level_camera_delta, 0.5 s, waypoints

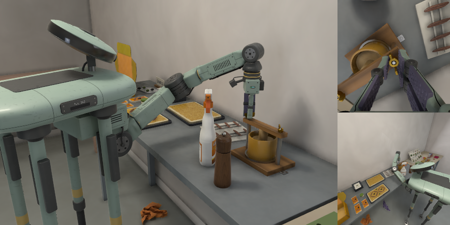R 315 445 1231, 0 100 0, 11 0 99, 17. Base. Camera 621, -1 33 94, 100 3 0

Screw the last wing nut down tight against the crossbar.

R499500499500538500536 B500500500
